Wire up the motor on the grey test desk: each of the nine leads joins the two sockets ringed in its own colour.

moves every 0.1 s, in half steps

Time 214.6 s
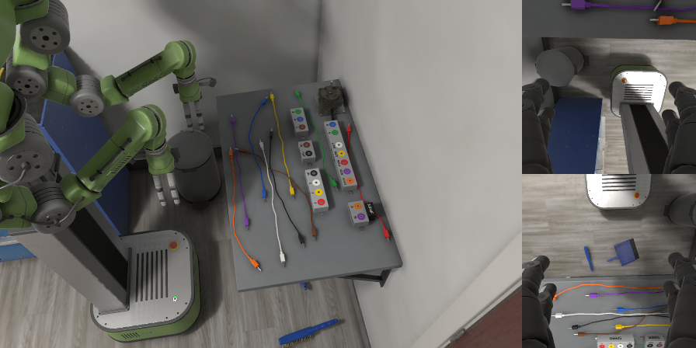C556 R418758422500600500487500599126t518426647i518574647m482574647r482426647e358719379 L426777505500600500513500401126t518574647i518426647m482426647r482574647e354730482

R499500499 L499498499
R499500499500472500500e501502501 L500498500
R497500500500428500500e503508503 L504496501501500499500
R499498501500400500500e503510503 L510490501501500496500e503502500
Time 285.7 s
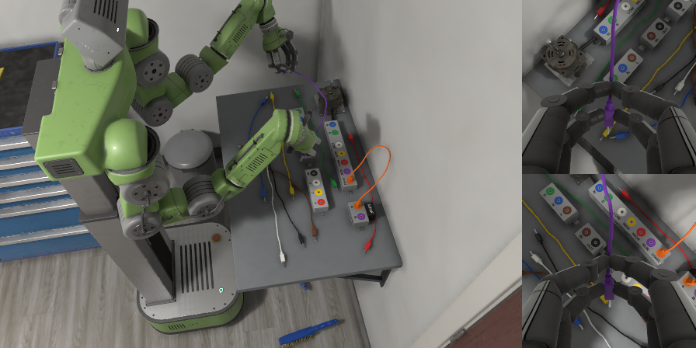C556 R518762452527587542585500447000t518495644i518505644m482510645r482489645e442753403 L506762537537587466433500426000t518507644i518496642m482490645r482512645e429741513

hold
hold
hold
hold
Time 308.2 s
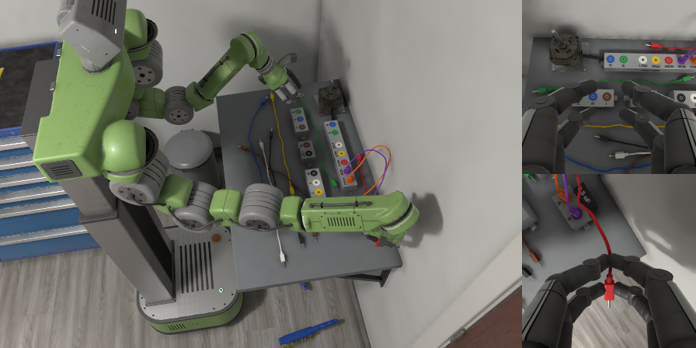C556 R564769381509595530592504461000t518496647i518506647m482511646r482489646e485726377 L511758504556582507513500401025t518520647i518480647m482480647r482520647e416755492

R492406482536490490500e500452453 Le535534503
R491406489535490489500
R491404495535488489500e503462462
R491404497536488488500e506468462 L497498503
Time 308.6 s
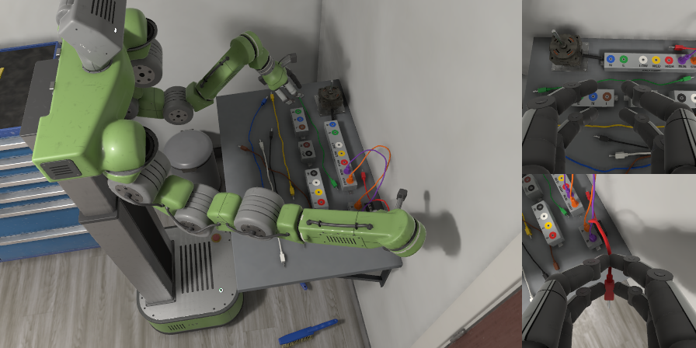C556 R563748378513583555595505470000t518496647i518506647m482511646r482489646e484716368 L511758504556582507513500401025t518520647i518480647m482480647r482520647e416755492

R493406496538490489500e507468463
R493404496536490490500
R491406497535488489500e509462467
R491406497536488488500
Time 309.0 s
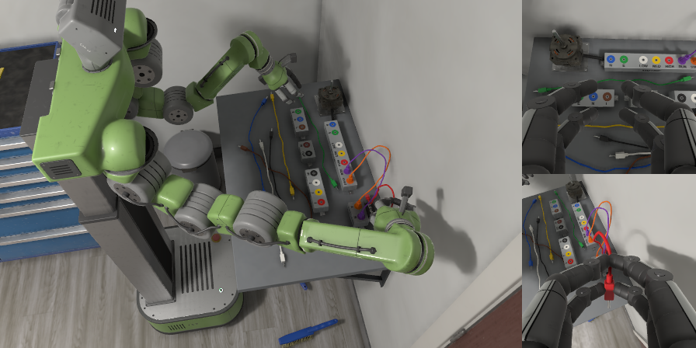C556 R562727378514564576598504479000t518496647i518506647m482511646r482489646e485707361 L511758504556582507513500401025t518520647i518480647m482480647r482520647e416755492

R493408496536490488500e510466469
R494406497531490491500
R493410499524492492500
R493416502515496495500
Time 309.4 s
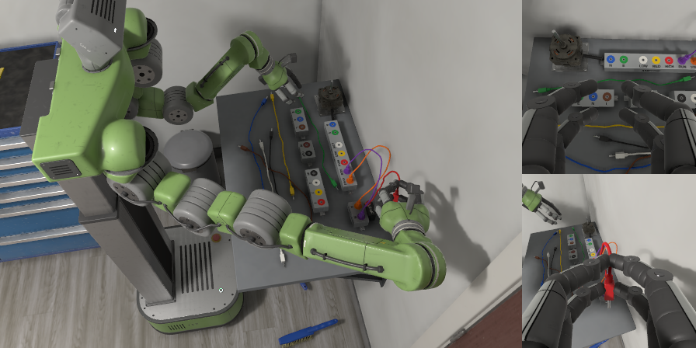C556 R562707377512544589599500487000t518496647i518506647m482511646r482489646e487695356 L511758504556582507513500401025t518520647i518480647m482480647r482520647e416755492

R494432503
R494448503 Le537536505
R494464503e507494498
R497478503
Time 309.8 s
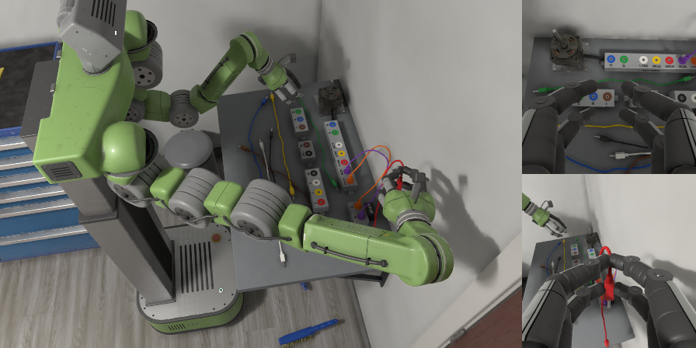C556 R561696377511542590599500487000t518496647i518506647m482511646r482489646e487687355 L511758504557582507513500401025t518520647i518480647m482480647r482520647e420759493

R499484501
hold
hold
R493498504
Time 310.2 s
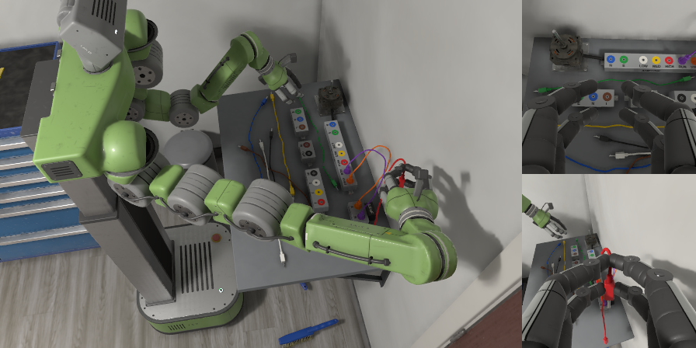C556 R562694376512542590599500487000t518496647i518506647m482511646r482489646e487686355 L511758504556582507513500401025t518520647i518480647m482480647r482520647e420759493

hold
hold
hold
hold
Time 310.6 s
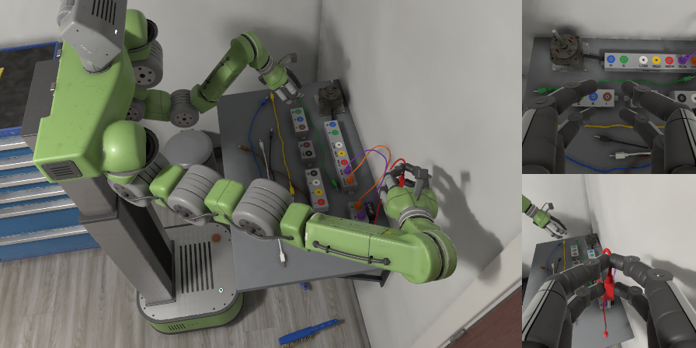C556 R562694377512542590599500487000t518496647i518506647m482511646r482489646e487686355 L511758504556582507513500401025t518520647i518480647m482480647r482520647e420759493

hold
hold
hold
hold
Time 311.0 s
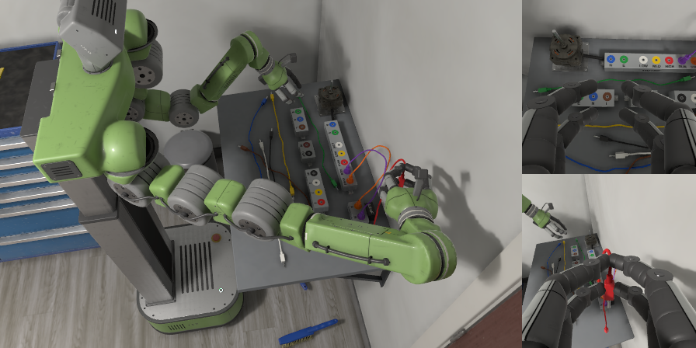C556 R562694377512542590599500487000t518496647i518506647m482511646r482489646e487686355 L511758504556582507513500401025t518520647i518480647m482480647r482520647e420759493

hold
hold
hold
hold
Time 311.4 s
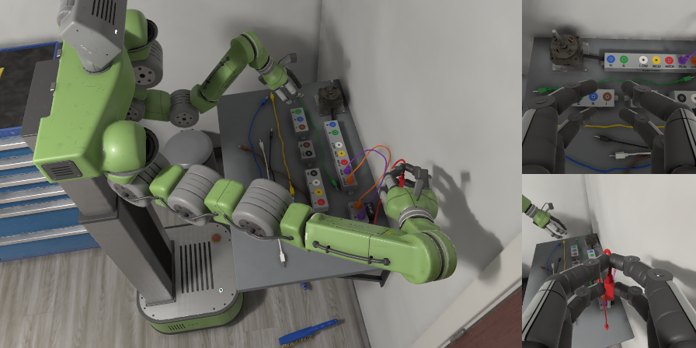C556 R562694377512542590599500487000t518496647i518506647m482511646r482489646e487686355 L511758504556582507513500401025t518520647i518480647m482480647r482520647e420759493

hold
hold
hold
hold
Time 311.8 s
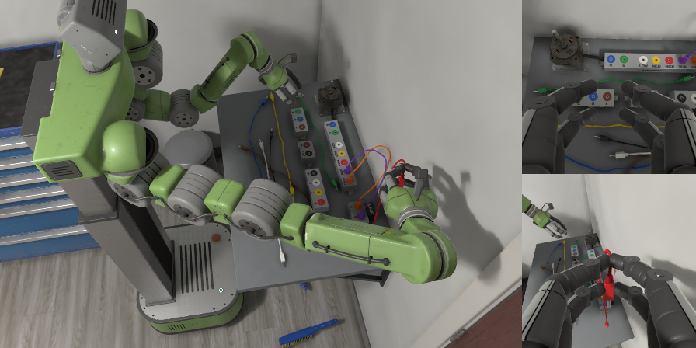C556 R562694377512542590599500487000t518496647i518506647m482511646r482489646e487686355 L511758504556582507513500401025t518520647i518480647m482480647r482520647e420759493

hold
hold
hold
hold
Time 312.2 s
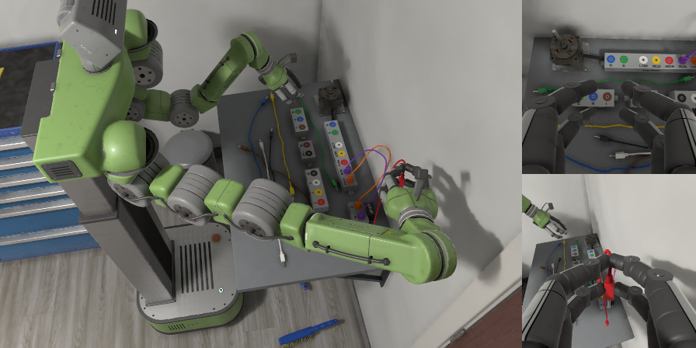C556 R562694377512542590599500487000t518496647i518506647m482511646r482489646e487686355 L511758504556582507513500401025t518520647i518480647m482480647r482520647e420759493

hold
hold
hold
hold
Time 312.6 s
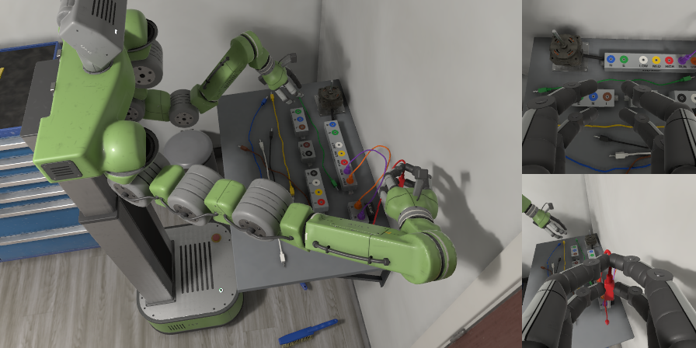C556 R562694377512542590599500487000t518496647i518506647m482511646r482489646e487686355 L511758504556582507513500401025t518520647i518480647m482480647r482520647e420759493

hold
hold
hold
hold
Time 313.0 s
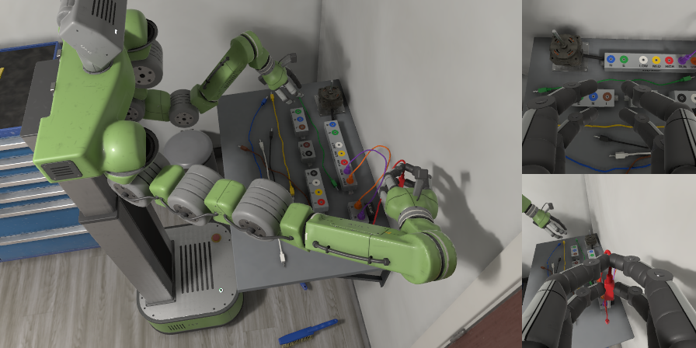C556 R562694377512542590599500487000t518496647i518506647m482511646r482489646e487686355 L511758504556582507513500401025t518520647i518480647m482480647r482520647e420759493

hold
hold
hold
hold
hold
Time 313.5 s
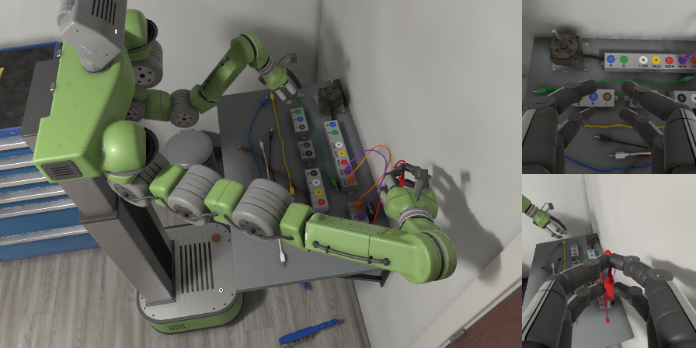C556 R562694377512542590599500487000t518496647i518506647m482511646r482489646e487686355 L511758504556582507513500401025t518520647i518480647m482480647r482520647e420759493

B497502500
B489509500
B477518500
B466527500
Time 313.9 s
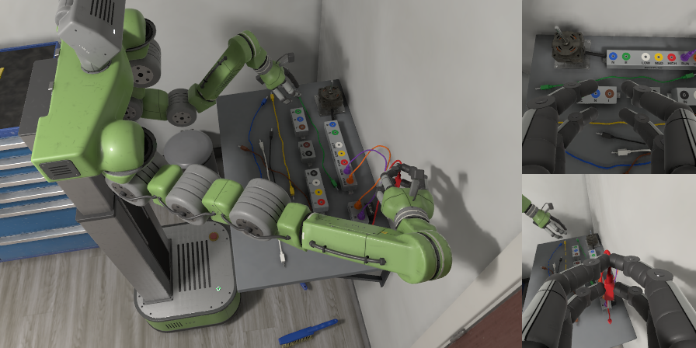C556 R559695378511541590599501487000t518496647i518506647m482511646r482489646e482686358 L508758506556583508513500401025t518520647i518480647m482480647r482520647e414759496

B459532500
B457533500
B460531500
B469525500
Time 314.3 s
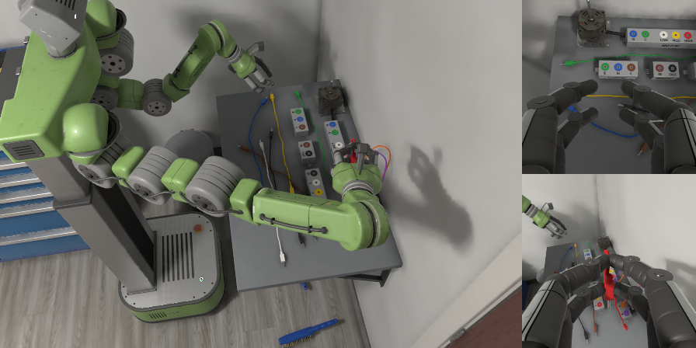C556 R535692392512542590599500487000t518496647i518506647m482511646r482489646e462686369 L485757520557582507513500401025t518520647i518480647m482480647r482520647e395759507

L511504494 B481515500
B493505500
hold
hold
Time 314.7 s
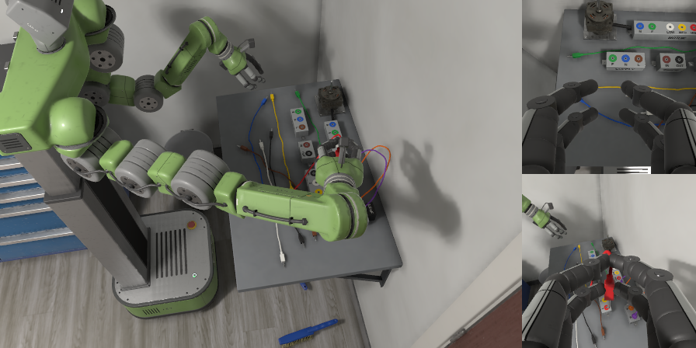C556 R531694395512542590599500487000t518496647i518506647m482511646r482489646e457686372 L481758522557582507513500401025t518520647i518480647m482480647r482520647e390759510

hold
hold
hold
hold
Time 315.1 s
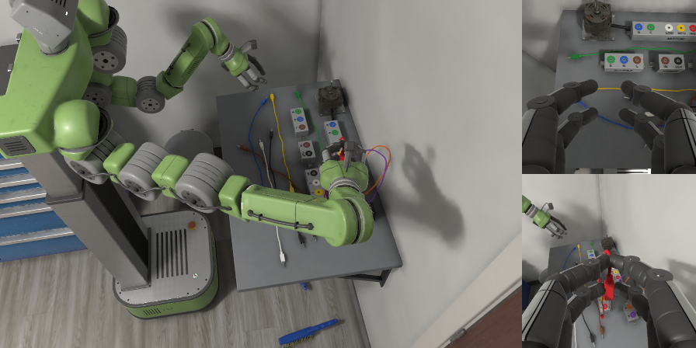C556 R531693394512542590599500487000t518496647i518506647m482511646r482489646e457686372 L481758522557582507513500401025t518520647i518480647m482480647r482520647e389759510

hold
hold
hold
hold
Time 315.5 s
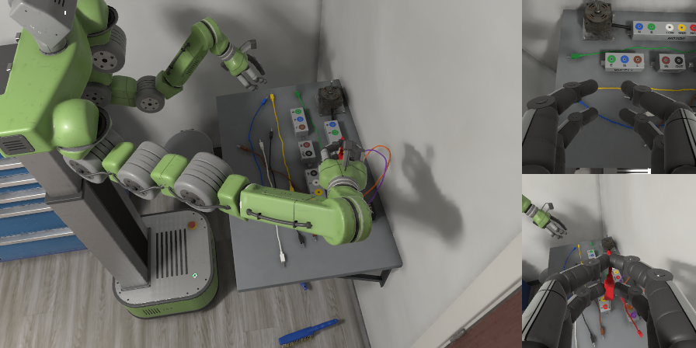C556 R532694394512542590599500487000t518496647i518506647m482511646r482489646e457686372 L481758522556582507513500401025t518520647i518480647m482480647r482520647e390759510

hold
hold
hold
hold
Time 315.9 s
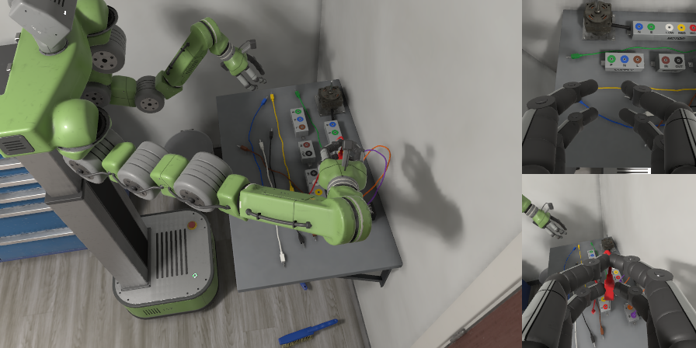C556 R531694394512542590599500487000t518496647i518506647m482511646r482489646e457686372 L481758522556582507513500401025t518520647i518480647m482480647r482520647e389759510

R492500506
R485500513
R471500525
R457500534
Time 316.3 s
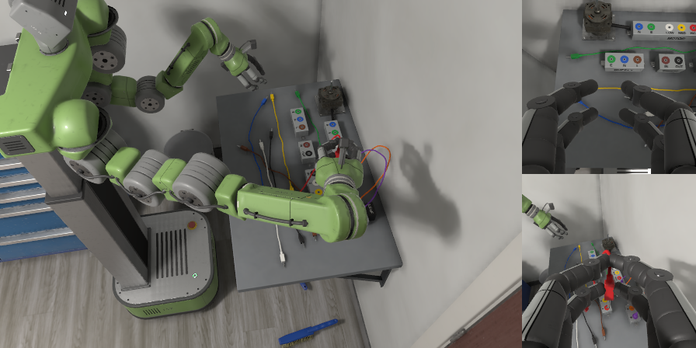C556 R529694396512542590599500487000t518496647i518506647m482511646r482489646e455688374 L481758522556582507513500401025t518520647i518480647m482480647r482520647e389759510

R443500546
R434502556
R428502562
R428502562
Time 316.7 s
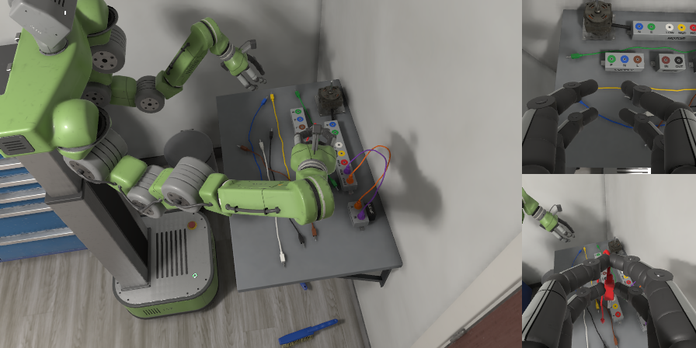C556 R516695407513542590599500486000t518496647i518506647m482511646r482489646e445701381 L481758522556582507513500401025t518520647i518480647m482480647r482520647e390759510

R430502560
R430502560
R430502560
R433502560
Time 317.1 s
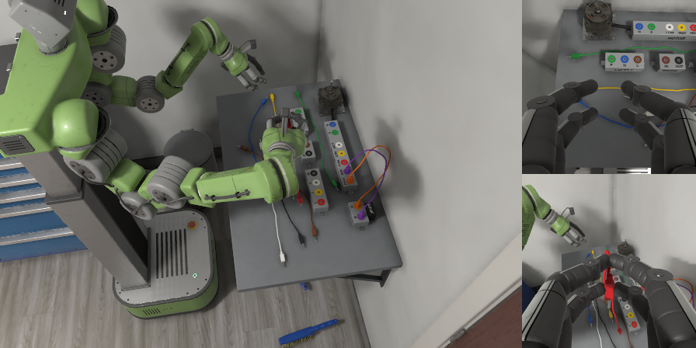C556 R501696420513542590599500486000t518496647i518506647m482511646r482489646e433710389 L481758522556582507513500401025t518520647i518480647m482480647r482520647e390759510

R433502560
R430504560
R431506559
R431504559
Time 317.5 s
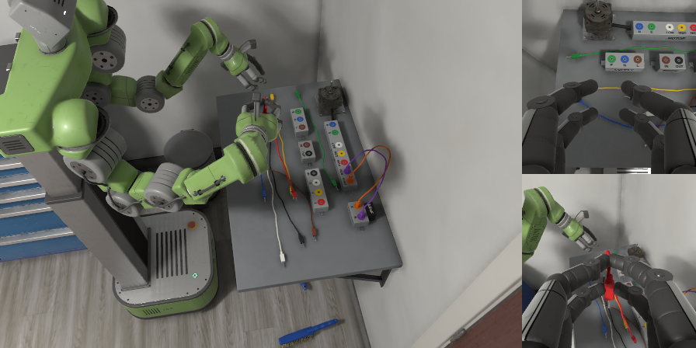C556 R487697432513542590599500486000t518496647i518506647m482511646r482489646e427725394 L481758522556582507513500401025t518520647i518480647m482480647r482520647e390759510

R431504559
R431506559
R434520556
R442536550
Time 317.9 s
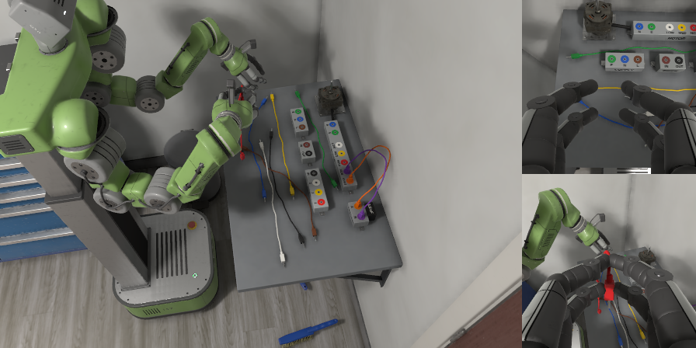C556 R473700445512542590599500486000t518496647i518506647m482511646r482489646e422737400 L481758522556582507513500401025t518520647i518480647m482480647r482520647e390759510

R459558535
R475576521
R487582507
R496576502
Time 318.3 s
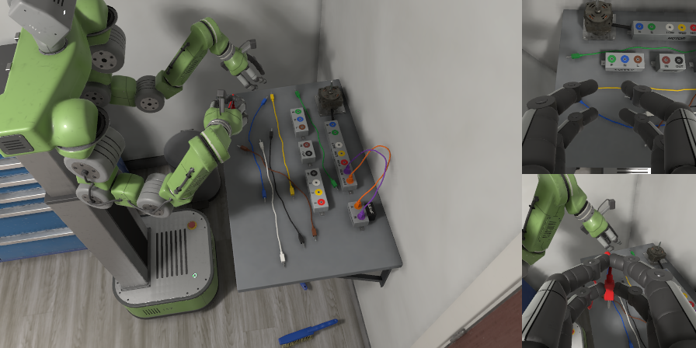C556 R467715450512541590599500487000t518496647i518506647m482511646r482489646e413750403 L481758522556582507513500401025t518520647i518480647m482480647r482520647e390759510

R499558499
R500538500
R508532494499504499500
R521538487501512499500
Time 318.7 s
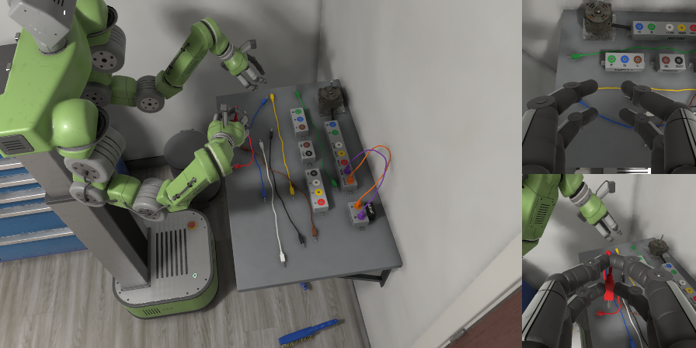C556 R468725449513542590599500486000t518496647i518506647m482511646r482489646e409756404 L481758522556582507513500401025t518520647i518480647m482480647r482520647e390759510

R542550476504520498500
R561560470504526496500
R574562468505530494500
R580558471508532494500 L499500499
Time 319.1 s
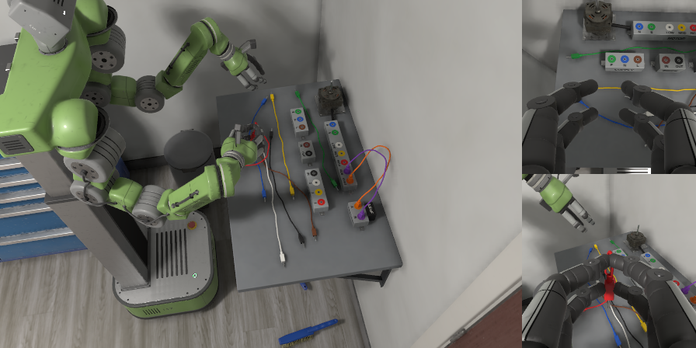C556 R481737443530538588595498468000t518496647i518506647m482511646r482489646e406764404 L481758522556582507513500401025t518520647i518480647m482480647r482520647e390759510

R583552471508532494500 L495504482502506504500
R585550471505532494500e496518502 L495510459503512511500e514500494
R587548472505532494500 L495518435503520520500e521492487
R587548472507532496500 L495524415505524524500e519480482
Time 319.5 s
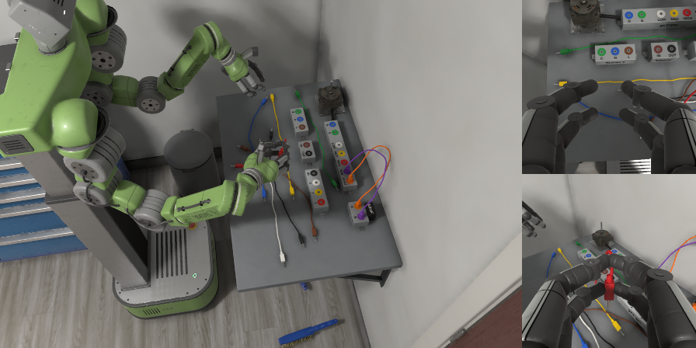C556 R500749437550532580585498448000t518496647i518506647m482511646r482489645e406770404 L480761514550586504504503400025t518520647i518480647m482480647r482520647e392758509

R585548473508534494500 L491528407504528525500e519478480
R584552475508534494500 L491528404504528525500e525480477
R579560478505532494500 L491528407505528527500e527476474
R572568479505532494500 L490526406505528527500e529468472
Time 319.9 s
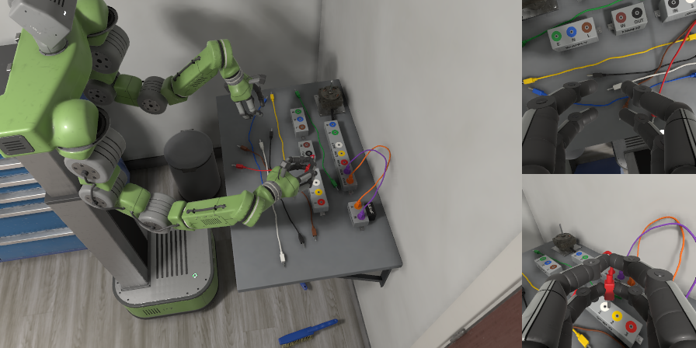C556 R519761431568526568571498430000t518496647i518506647m482511646r482489645e407774404 L478767493533595500483506402025t518520647i518480647m482480647r482520647e397753503

R559580484508532494500 L490528406502528527500
R546586489507530496500 L490528406502528527500
R527580495504520496500 L490528406504528525500
R513566498 L490528408504528525500
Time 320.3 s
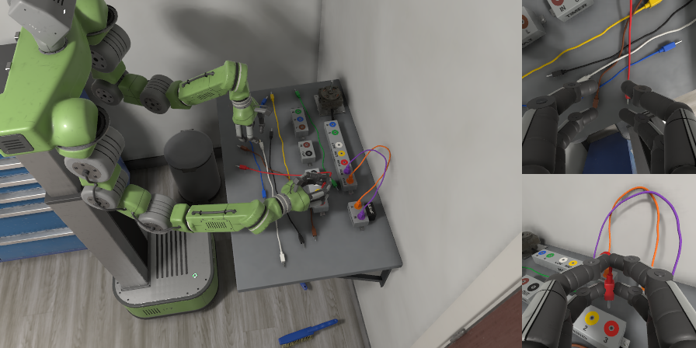C556 R530778428581521555557499417000t518496647i518506647m482511646r482489645e405779406 L476774472512599499462504408025t518520647i518480647m482480647r482520647e403745496

R504546501 L489524424502524521500
R501526501 L491518445502516516500
R497510503 L493508472500508508500
L496502493
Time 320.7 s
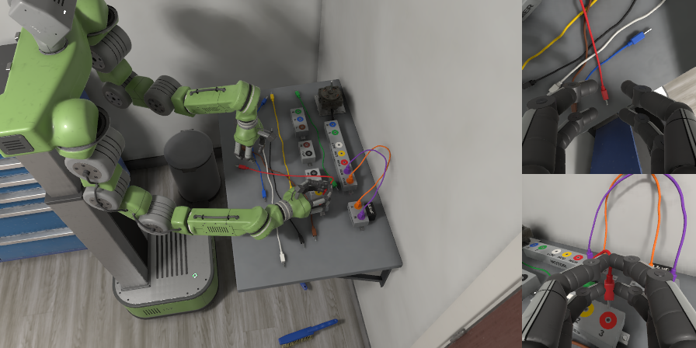C556 R531786427581520554556499417000t518496647i518506647m482511646r482489645e404780406 L475778459499600501450500413025t518520647i518480647m482480647r482520647e409740490

hold
L497498503
hold
hold
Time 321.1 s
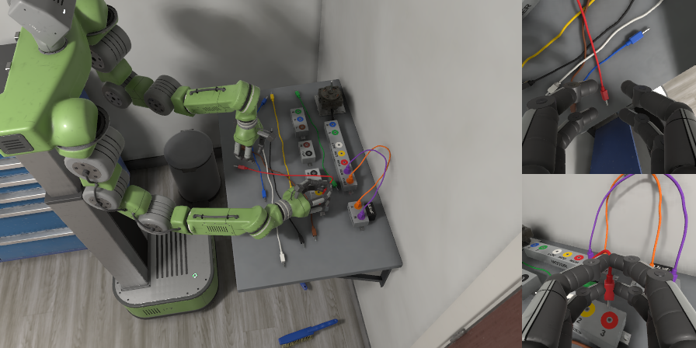C556 R531785428581521554556499417000t518496647i518506647m482511646r482489645e404780407 L474778459500600500450500413025t518520647i518480647m482480647r482520647e408741490

hold
hold
hold
hold
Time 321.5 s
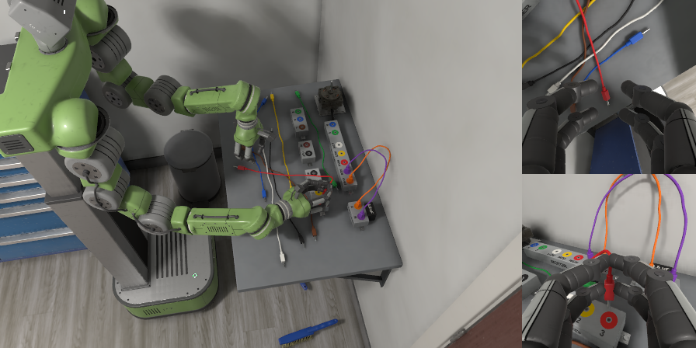C556 R531786428581521554556499417000t518496647i518506647m482511646r482489645e404780407 L474778459500600500450500413025t518520647i518480647m482480647r482520647e408741490

hold
R494512497
R491524495
R491524497
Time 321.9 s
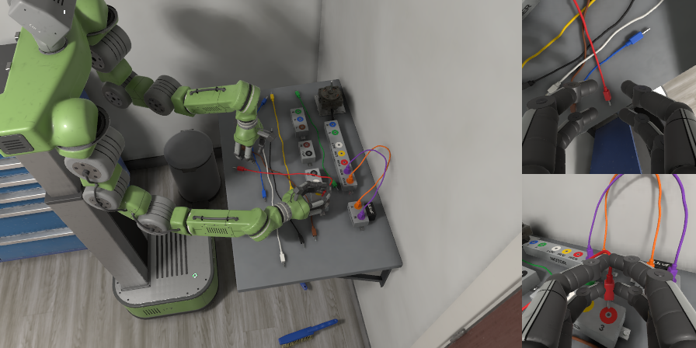C556 R531788427581521554556499417000t518496647i518506647m482511646r482489645e404781406 L474778459500600500450500413025t518520647i518480647m482480647r482520647e408741490

R494516500
R496514502
R497510500
R497506500
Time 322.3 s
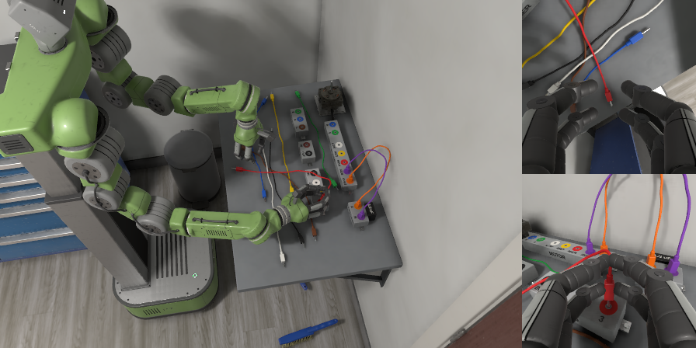C556 R530791427581520554556499417000t518496647i518506647m482511646r482489646e403781407 L474778459500600500450500413025t518520647i518480647m482480647r482520647e408741490

R496506502
R489504498
R484504493
R489504495
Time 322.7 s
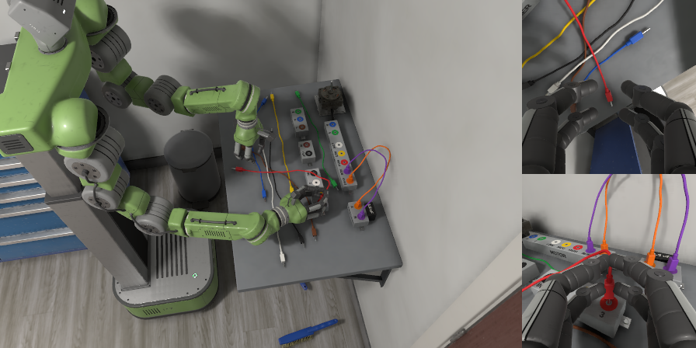C556 R529792426581520554556499417000t518496647i518506647m482511646r482489646e402782407 L474778459500600500450500413025t518520647i518480647m482480647r482520647e409741490

R491502497
hold
hold
R496514499
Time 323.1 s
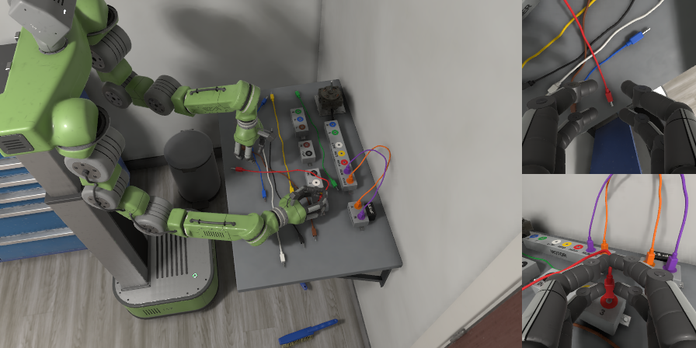C556 R528792426582520554556499417000t518496647i518506647m482511646r482489646e401782407 L474778459500600500450500413025t518520647i518480647m482480647r482520647e408741490

R496528499
R494534500
R494536500
R494536500
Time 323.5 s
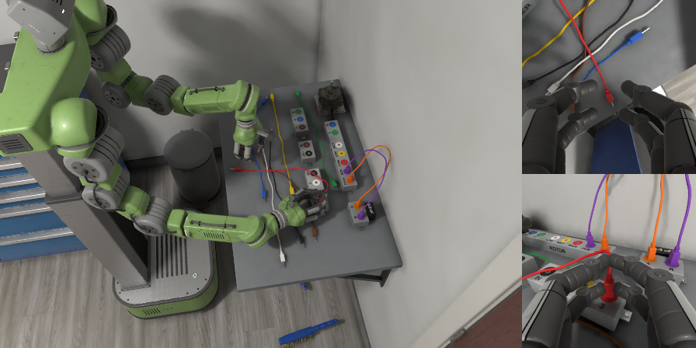C556 R528795426582518555556499417000t518496647i518506647m482511646r482489646e401782407 L474778459500600500450500413025t518520647i518480647m482480647r482520647e409741490

R496532499
hold
R496532499
hold
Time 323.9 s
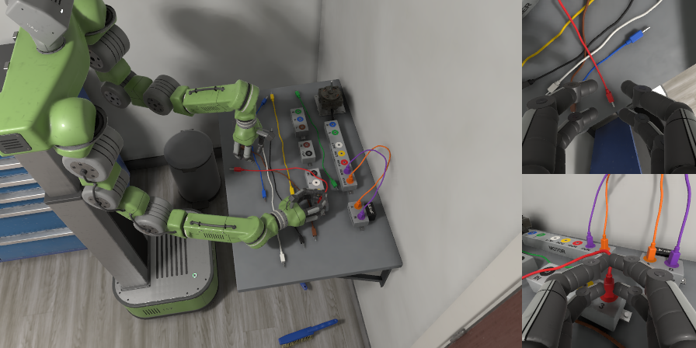C556 R528795426582518554556498417000t518496647i518506647m482511646r482489646e402783407 L474778459500600500450500413025t518520647i518480647m482480647r482520647e409741490

hold
R496512499
R496496499
R496496499
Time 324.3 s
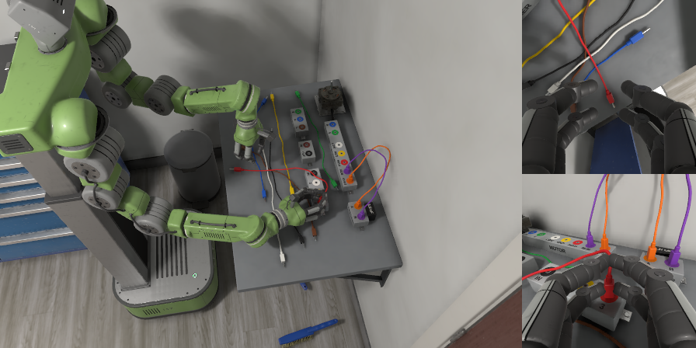C556 R528795426581520555556499417000t518496647i518506647m482511646r482489646e401782407 L475778459500600500450500413025t518520647i518480647m482480647r482520647e409741490

R496496499
hold
hold
R496498499t500523486i500466477 L514486502
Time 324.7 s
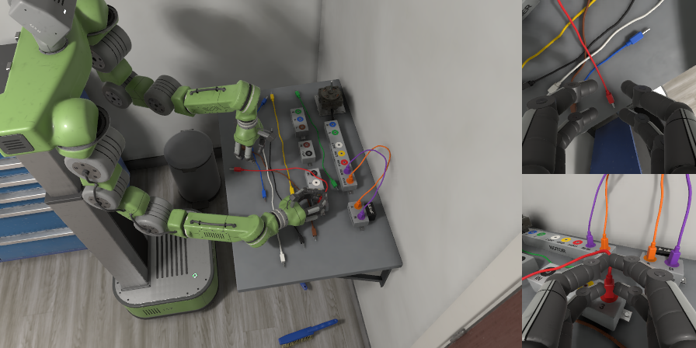C556 R528795426581520554556499417000t518496647i518506647m482511646r482489646e401782407 L475778459500600500450500413025t518520647i518480647m482480647r482520647e408741490

R496500499t500515491i500476485m500477488r500523488e500502500 L536476506e532470495
Rt500499497i500496495m500494497r500506497e500500500 L564470511e552456491
Rt500488499i500511499m500506500r500494500 L587472513
Rt500486501i500514501m500507501r500493501 L598470515
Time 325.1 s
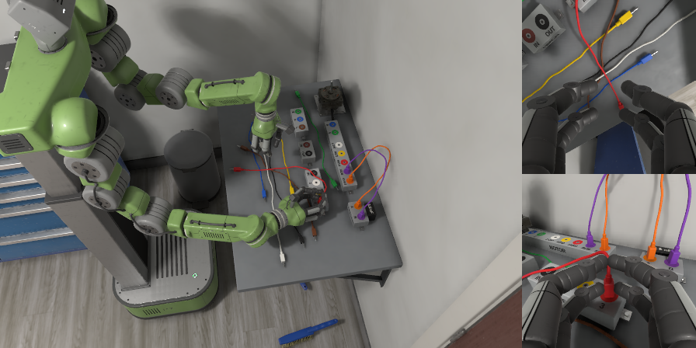C556 R528795426581520554556499417004t518489645i518509645m482514646r482486646e401782407 L491772461499600500450499413025t518520647i518480647m482480647r482520647e420732488

Rt500487502i500515502m500507501r500493501 L599472514
R494494497t500495501i500508501r500496501 L599472514
R490488496i500502500m500501500r500499500 L595474515
R478478491t500501500i500499500 L578480513e566468497
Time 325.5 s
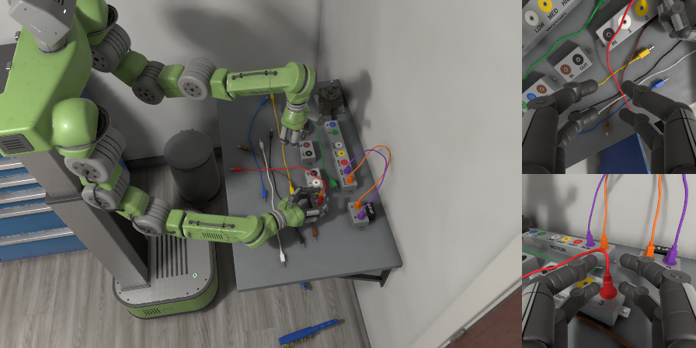C556 R527794424581521554556500417023t518481647i518520647m482519647r482481647e400782407 L512766464498600500450499413025t518520647i518480647m482480647r482520647e439721486

R470464485499500501500 L554484510
R468450487497504506500 L526490505
R473442491495508511500 L506494503
R482448499492512520500
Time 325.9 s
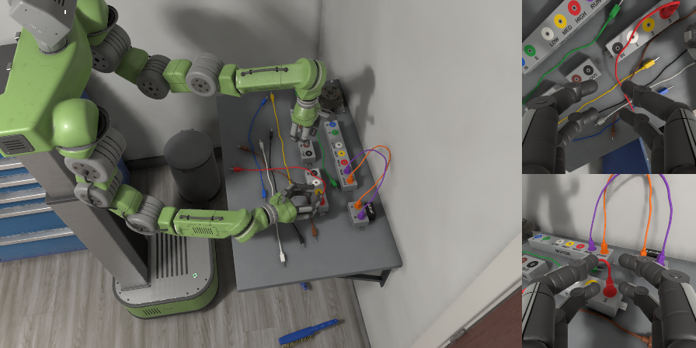C556 R521784422582528550552501415022t518481647i518519647m482519647r482481647e395781407 L517765465499600500450500413025t518520647i518480647m482480647r482520647e445717486

R492454506491516527500
R499460507490520529500
R500462508490520529500
R502460510490520529500
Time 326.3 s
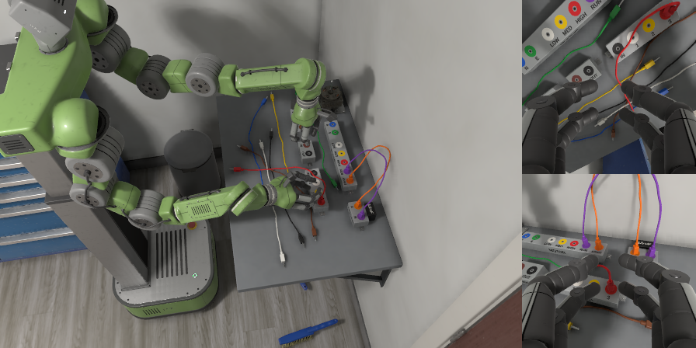C556 R521776423580548536539504408022t518481647i518519647m482519647r482481647e398775408 L518765465500600500450500413025t518520647i518480647m482480647r482520647e445718486

R502460510488520530500
R502460510488520530500
R503460508490520529500
R505460510491520530500
